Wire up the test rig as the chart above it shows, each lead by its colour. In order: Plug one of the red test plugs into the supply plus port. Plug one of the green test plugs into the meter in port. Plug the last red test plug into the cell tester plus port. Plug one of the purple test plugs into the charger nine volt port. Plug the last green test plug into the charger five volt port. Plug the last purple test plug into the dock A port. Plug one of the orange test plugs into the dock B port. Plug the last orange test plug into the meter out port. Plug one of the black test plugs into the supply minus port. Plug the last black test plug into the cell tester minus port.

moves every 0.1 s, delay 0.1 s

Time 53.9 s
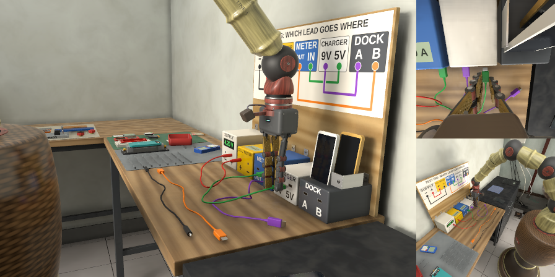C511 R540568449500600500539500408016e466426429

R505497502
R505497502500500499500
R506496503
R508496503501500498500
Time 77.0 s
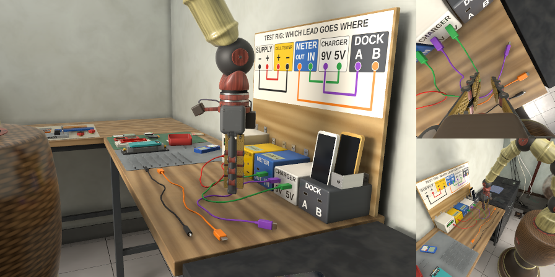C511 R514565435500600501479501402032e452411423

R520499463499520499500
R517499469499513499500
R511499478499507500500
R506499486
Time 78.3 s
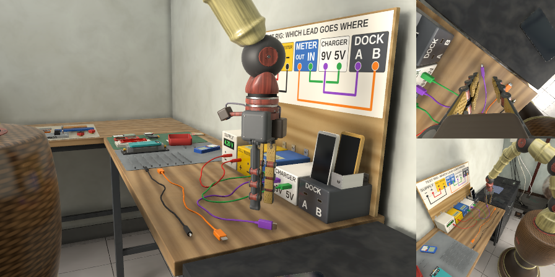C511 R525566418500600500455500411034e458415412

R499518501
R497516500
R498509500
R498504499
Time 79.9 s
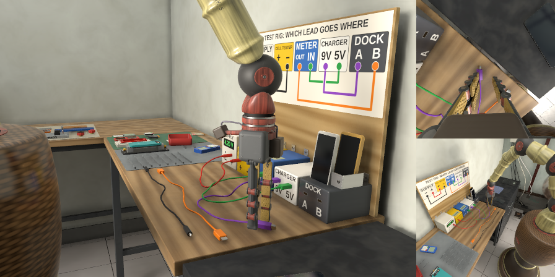C511 R523574414500600500459500409034e461420410

R498500496
R498500496
R498500496
R498497498
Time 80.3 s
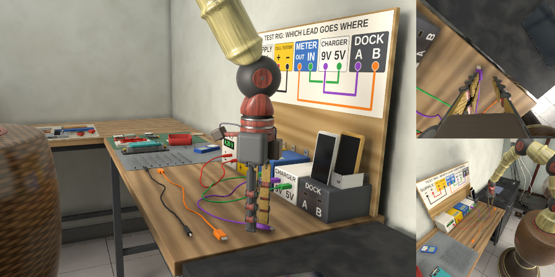C511 R522575412500600500459500409034e461420410

R499494501
R503491506
R506490509
R505491509
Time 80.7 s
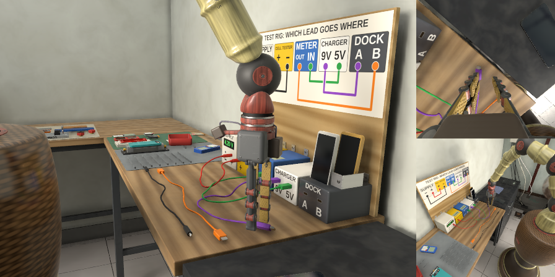C511 R523573413500600500459500409034e461419410

R503494506
R501496503
hold
hold
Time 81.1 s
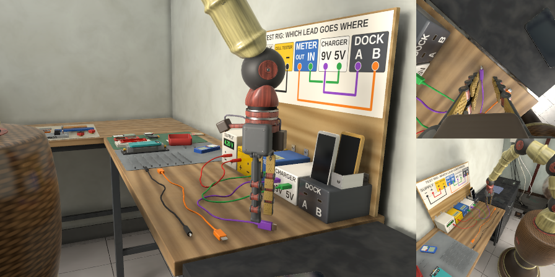C511 R525571416500600500459500409034e461419411

R505501504501500500492
R511504507
R509508505500501500500
R503510502
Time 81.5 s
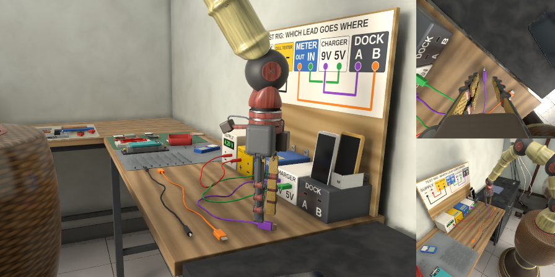C511 R528572418500600501459500409034e463421412

R500508500500500499500
R498504499
hold
R499499500
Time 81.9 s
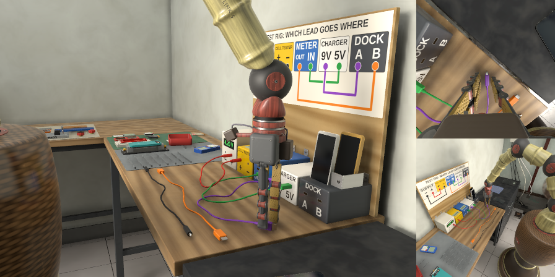C511 R529576418500600500459500409026e465424413

R499499500500500500474
hold
hold
hold
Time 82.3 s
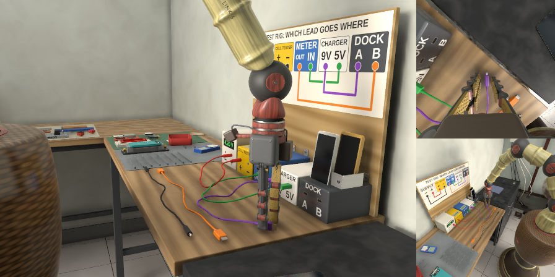C511 R529577418500600500459500409026e465424413

hold
R499498500
hold
hold
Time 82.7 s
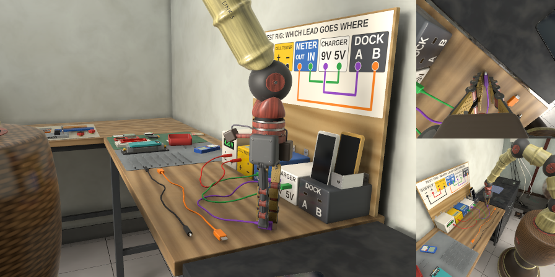C511 R529577418500600500459500409010e465424413

hold
hold
hold
hold
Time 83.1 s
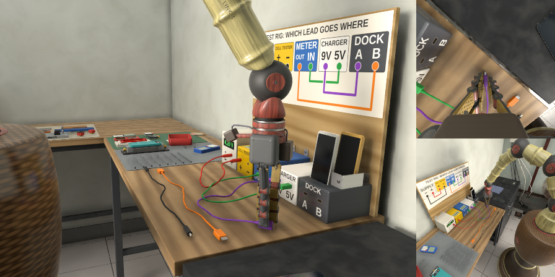C511 R529577418500600500459500409009e465424413

R504490496
R510482492501501499500
R517483486505507497500
R522491480509513495500
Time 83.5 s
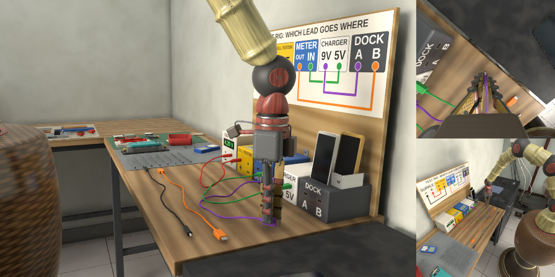C511 R531573417500600501458501409009e464422411

R523496475513517492500
R521498473514519489500
R517500471513520488500e498505470
R515499470512521487500e497505472
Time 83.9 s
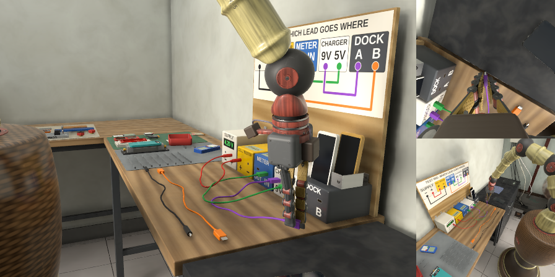C511 R541572407512598516439521423009e464423400

R514501470512521486500
R513502469511520485500
R511501468509516485500
R510501467508511485500
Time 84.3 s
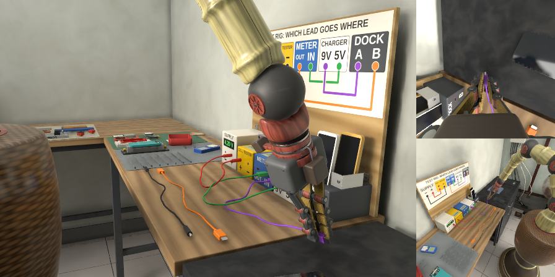C511 R549573394537589526426546451009e460427389

R511501468506506487500
R511501470504503490500
R508501478502501494500
R504500487
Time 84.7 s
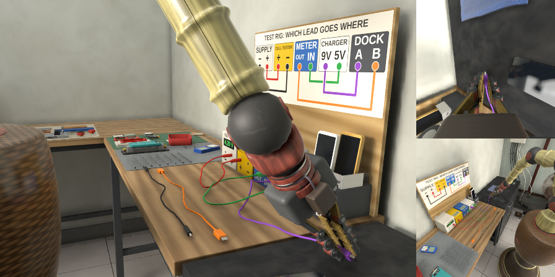C511 R554574381555578529431563464009e454437381

R501498494
R499498498
hold
hold
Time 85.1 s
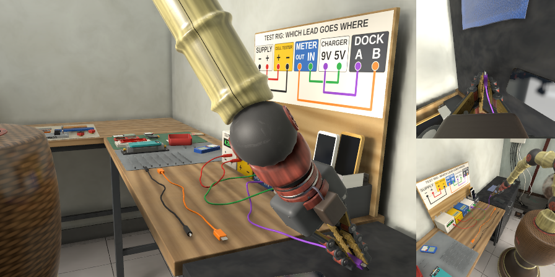C511 R556574377557577530432564464009e455439379

hold
hold
R499502500
R499505500
hold
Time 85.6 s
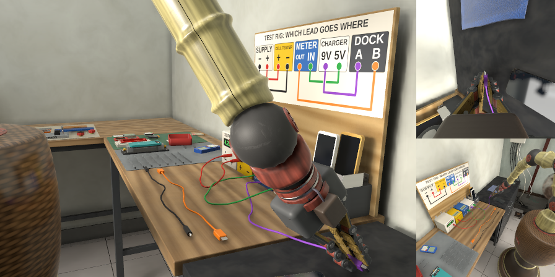C511 R556575377557577530432564464009e455439378

R499499500500500500510
R498498500
hold
hold
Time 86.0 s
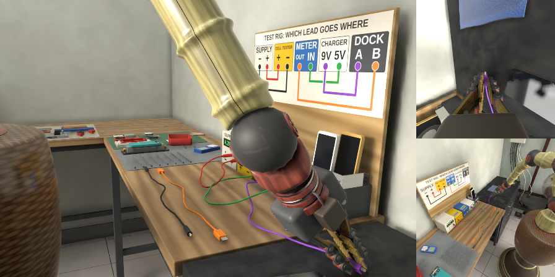C511 R556576377557577530432564464010e455440378

hold
hold
R498497499
R495493498
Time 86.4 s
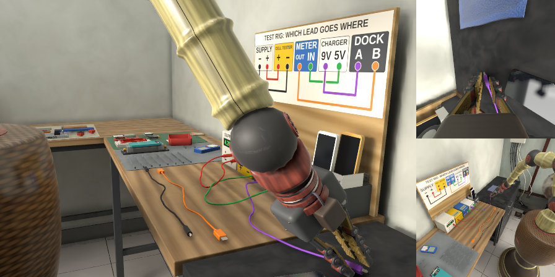C511 R556576377557577530432564464019e455440378

R492489497500500500505
R491484498497500506500
R492481499495500512515
R498479501493500515500
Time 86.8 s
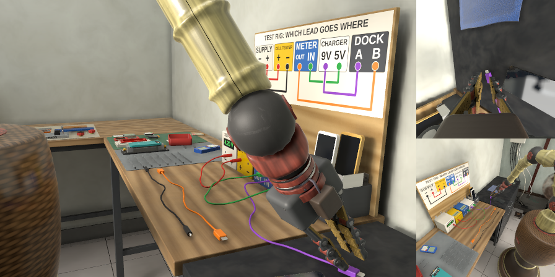C511 R553571376552581528429559463022e454436379

R500482503492500516500
R503484504491500516500
R504487505491500517500
R504490506492500517500
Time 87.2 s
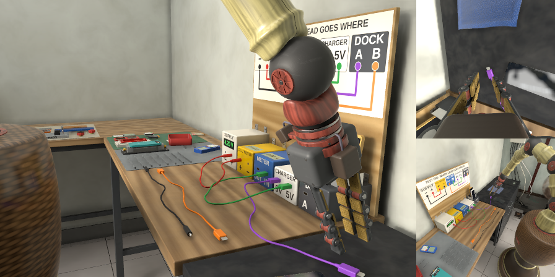C511 R554565377532593517418537457034e462423383

R504492505492500517500
R503494504491500517500
R503495503491500515500
R501496502494500510500
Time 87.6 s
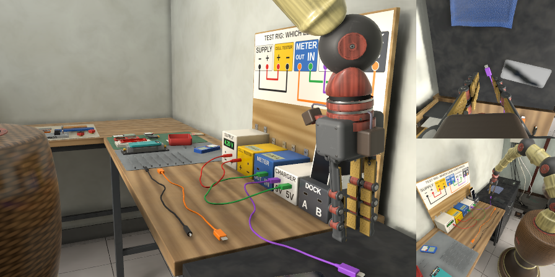C511 R556562380508600505412509454034e470424389

R500497501497500505500
R498497501499500502500
hold
hold
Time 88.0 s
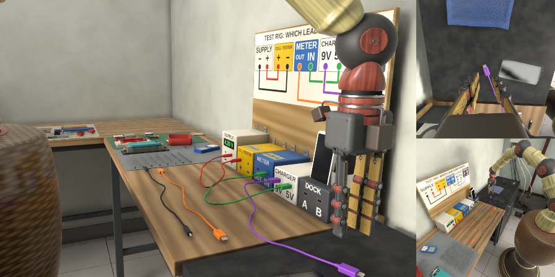C511 R556561380500600500412500453034e473428392

R499499500500500500500
hold
hold
R496506500500493500500
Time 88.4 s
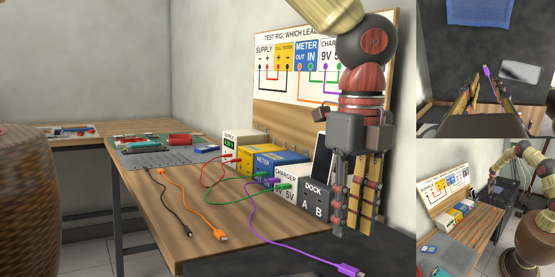C511 R557562380500600500412500453034e473428392

R493515501500486500500
R493524501500482500500
R497527501500482500500
R498525500500488500500
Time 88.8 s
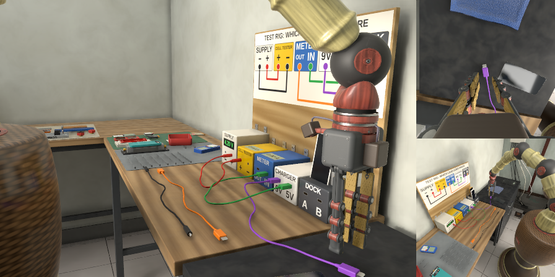C511 R555570381500600500423500436034e475431392

R498519500
R499510500
R498504500500500499466
hold
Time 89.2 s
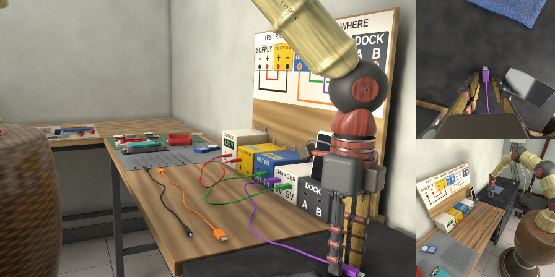C511 R555578381500600500428500431034e477437392

hold
hold
hold
hold
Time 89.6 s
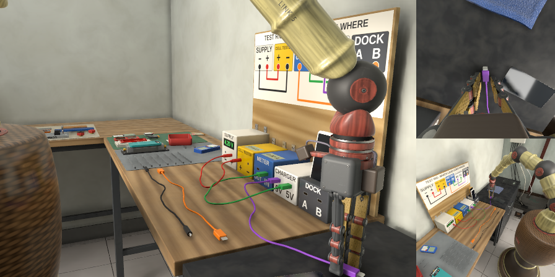C511 R555578381500600500428500430021e477437392

hold
hold
hold
hold
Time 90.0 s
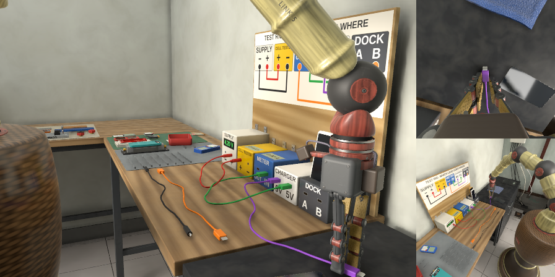C511 R555578381500600500428500430016e477437392

hold
hold
R499485500
R498472502500497500500
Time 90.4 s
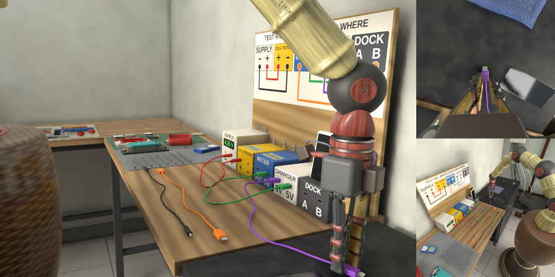C511 R554578381500600500428500431016e477437392

R495464510500485500500
R491467519500472500500
R489476529499464500500
R487488536499461501500
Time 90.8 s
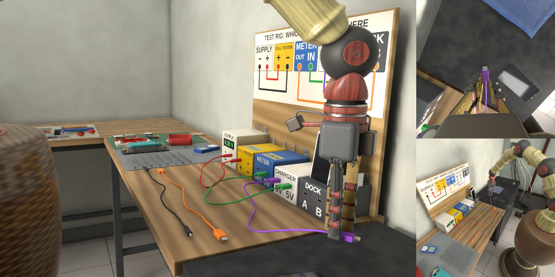C511 R553564386501600500451501413016e472427394

R485496539500460501500
R486497539500460500500
R485497540500460500500
R483498543500463500500
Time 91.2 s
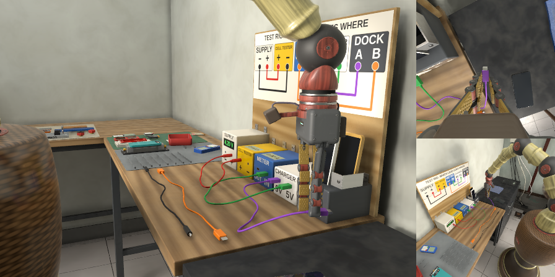C511 R547562403501600499509499400016e469422403

R482499550501476500500
R483500556501490501500
R493505551
R505511541
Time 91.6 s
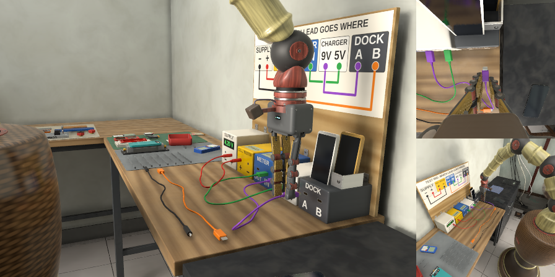C511 R539563426500600499539499408016e466419415

R511511523
R511507509501500499500
R506502502
R501499500
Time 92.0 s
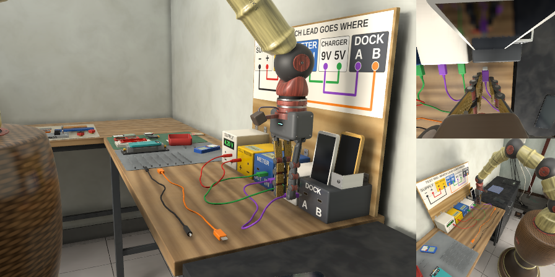C511 R544568435500600500539500408016e469424421

hold
R499498500
hold
hold
